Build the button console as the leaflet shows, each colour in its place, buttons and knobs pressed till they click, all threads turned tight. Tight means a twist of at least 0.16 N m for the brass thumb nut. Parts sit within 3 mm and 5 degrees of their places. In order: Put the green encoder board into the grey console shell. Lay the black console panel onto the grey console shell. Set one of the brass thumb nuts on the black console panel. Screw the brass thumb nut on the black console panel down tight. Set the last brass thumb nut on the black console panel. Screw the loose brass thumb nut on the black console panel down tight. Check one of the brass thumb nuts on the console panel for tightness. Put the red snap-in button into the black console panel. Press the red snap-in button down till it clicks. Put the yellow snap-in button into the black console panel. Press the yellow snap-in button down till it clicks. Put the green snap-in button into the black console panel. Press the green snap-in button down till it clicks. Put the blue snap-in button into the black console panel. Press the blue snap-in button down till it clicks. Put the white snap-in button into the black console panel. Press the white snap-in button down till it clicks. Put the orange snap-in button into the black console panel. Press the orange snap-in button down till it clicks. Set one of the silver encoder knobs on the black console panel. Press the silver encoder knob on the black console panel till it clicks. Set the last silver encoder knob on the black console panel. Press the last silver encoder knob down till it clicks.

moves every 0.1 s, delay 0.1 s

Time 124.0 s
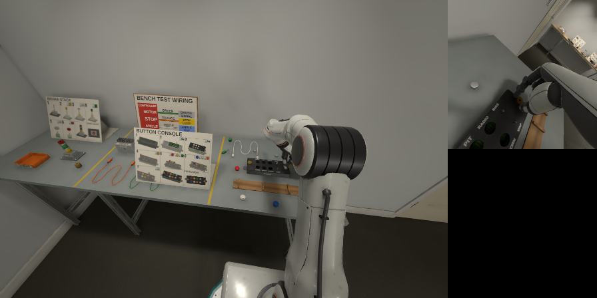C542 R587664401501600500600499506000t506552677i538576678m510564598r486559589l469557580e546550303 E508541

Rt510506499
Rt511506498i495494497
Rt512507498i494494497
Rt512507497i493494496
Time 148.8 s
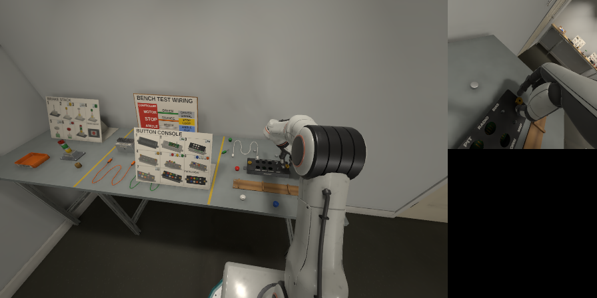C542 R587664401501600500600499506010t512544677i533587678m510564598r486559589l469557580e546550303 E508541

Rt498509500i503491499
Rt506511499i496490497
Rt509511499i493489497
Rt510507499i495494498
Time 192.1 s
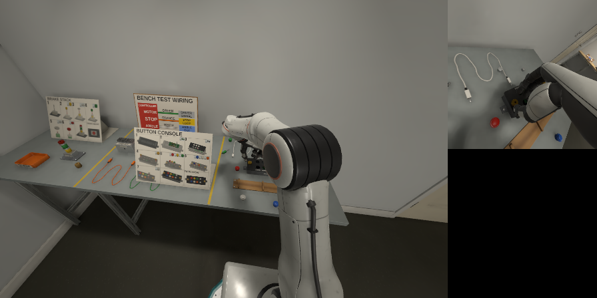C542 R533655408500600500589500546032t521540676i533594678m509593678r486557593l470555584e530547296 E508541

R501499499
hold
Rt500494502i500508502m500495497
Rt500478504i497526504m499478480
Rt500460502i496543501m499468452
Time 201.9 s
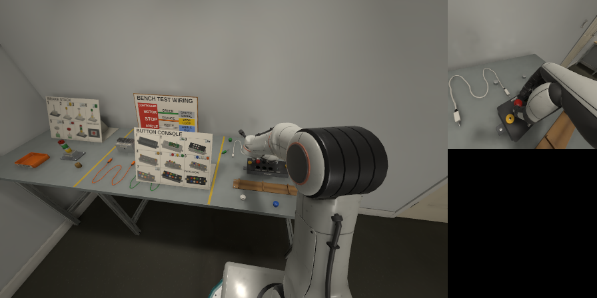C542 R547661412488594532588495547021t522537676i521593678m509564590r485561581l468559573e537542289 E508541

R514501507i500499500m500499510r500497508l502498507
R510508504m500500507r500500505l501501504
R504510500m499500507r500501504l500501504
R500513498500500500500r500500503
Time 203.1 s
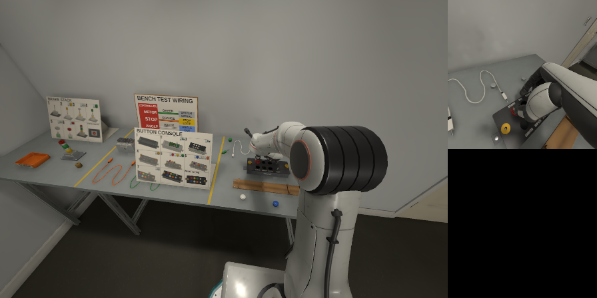C542 R552662415485594532588498547015t523541676i522594678m509561605r486557593l470555585e539543292 E508541

R496491500501495495500t495493501r500500501
R491488499501489494500t498496500
R488489499501485494500t501501500m499500501
R488493499500483494500t502503499
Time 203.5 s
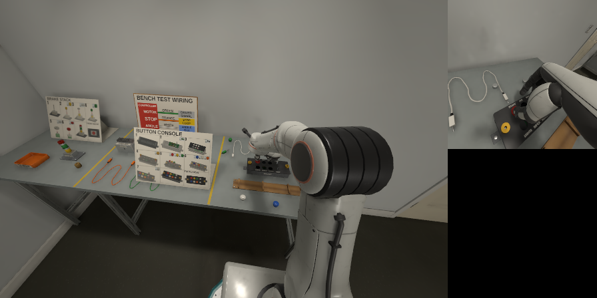C542 R550659414488594531584493554023t519535677i522595678m509561605r486557594l470555585e539542288 E508541

R488496498500483493500
R487495498500483493500
R487497498499484494500
R487497499499484494500i501500500
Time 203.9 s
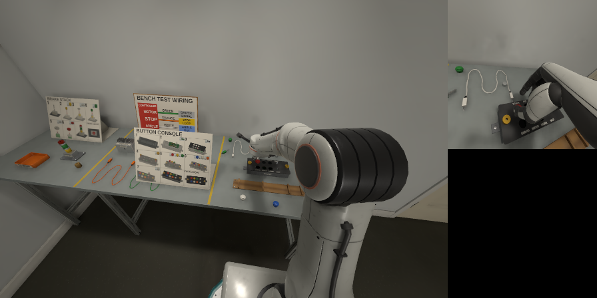C542 R545657414491596527566485574020t521538676i522595678m508561606r486557594l470555585e539540285 E508541

R487497499500483494500
R488497499500483494500
R488498498499483494500
R487498499499484494500
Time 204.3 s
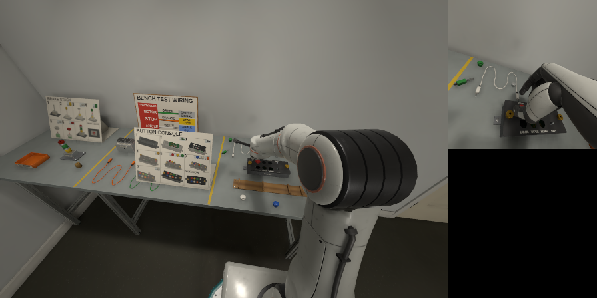C542 R539656414494597524543481588019t521538676i523595678m508561606r486557594l470555585e539539283 E508541

R487498499499484494500
R487498499499483494500
R487498499499483493500
R487498498500483493500
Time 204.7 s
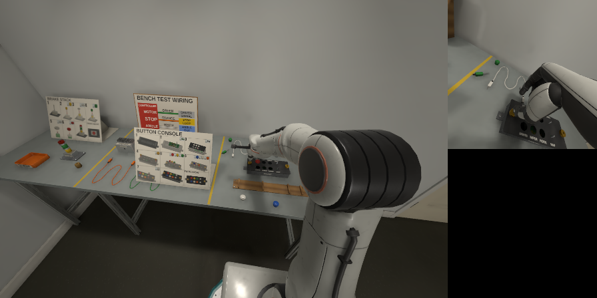C542 R533656413498598521517479596019t521538676i523595678m508561606r486557594l470555585e539539283 E508541

R487498498500484494500
R487499498500484494500
R487499499500484494500
R487499498500483494500
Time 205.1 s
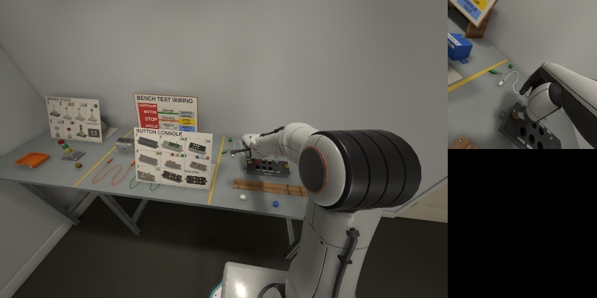C542 R528656413504598521490479597019t521538676i523595678m508561606r486557594l470555585e539539283 E508541

R487499498501483493500
R488500498501484494500
R488500498501483494500
R488500498501483494500
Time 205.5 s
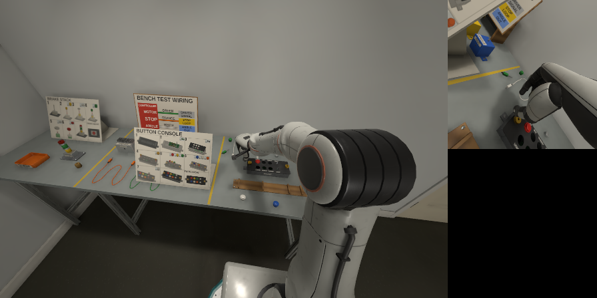C542 R522656412509597523463481591019t521538676i523595678m508561606r486557594l470555585e539540284 E508541

R488500498501484494500
R488501498501484494500
R487502498500483493500
R488502498499484493500
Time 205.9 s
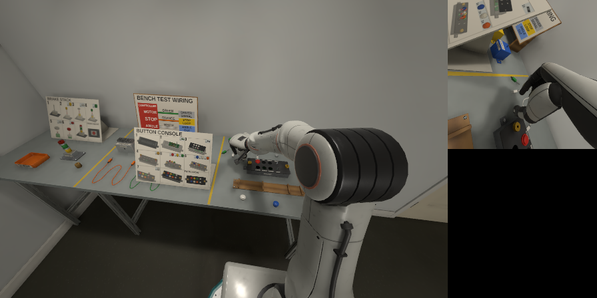C542 R516657412513595528439485578019t521538676i523595678m508561606r486557594l470555585e539540286 E508541

R490503498499486494500
R492503499499487495500
R493505498499489496500
R495505499499493497500i499500500
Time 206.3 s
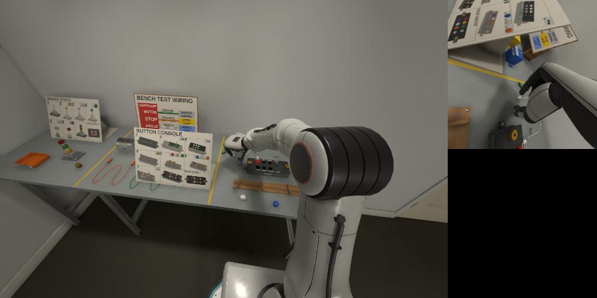C542 R512658412516594530422493562019t521538676i523595678m508561606r486557594l470555585e538542289 E508541

R498503499
R500500499500499500500
hold
hold
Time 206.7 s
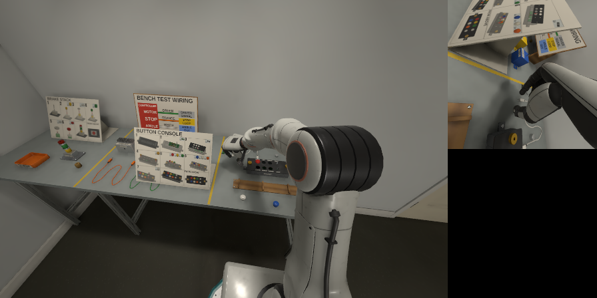C542 R510660412517594530418496557020t521538676i523595678m508561606r486557594l470555585e538543291 E508541

R500493493502504502500
R499487486504508504500
R497484479505512504500
R496485475504515504500
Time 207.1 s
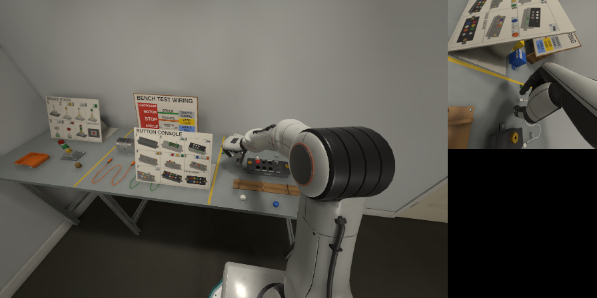C542 R510658409516593532421492561020t521538676i523595678m508561606r486557594l470555585e538541286 E508541

R494486473503517504500
R493487472502518504500
R491487471501518503500m499500500
R490488472501517503500i501500500
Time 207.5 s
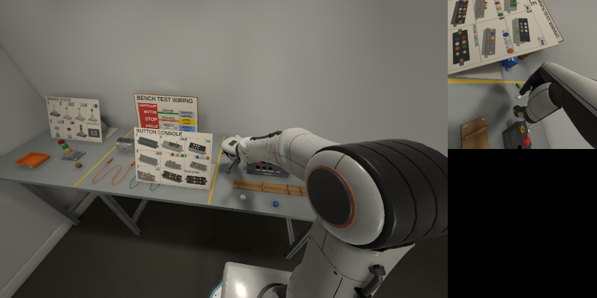C542 R508651398518593532440484578020t521538676i523595678m508561606r486557594l470555585e537536271 E508541

R488490472501517504500
R487490472502517505500m499500500
R485490472502517505500
R484489472502517505500
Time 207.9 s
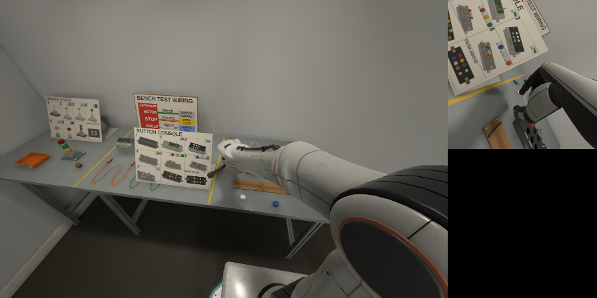C542 R503646386520594529464479591019t521538676i524595678m507561606r486557594l470555585e539533258 E508541

R482489474501517505500i501500500m499500500
R481489475499517506500
R481490477498517506500i499500500
R481491479498516505500i499500500
